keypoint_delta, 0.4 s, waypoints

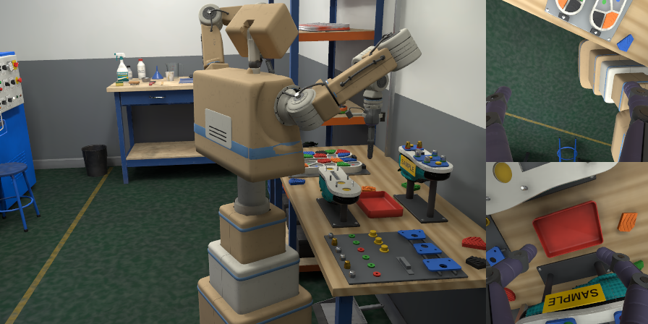R 418 439 1500, 0 100 1, 25 -1 97, 69, tips 0 -43 146, 0 42 147. L 84 265 1978, 0 100 0, 49 0 -87, 126, tips 0 75 146, 0 -74 147. Base. Camera 649, -1 30 95, 100 2 0

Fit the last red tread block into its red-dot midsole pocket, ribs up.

R499500500499500496502500505t500501500i500500500 L499500501501500499501500499 B494451511
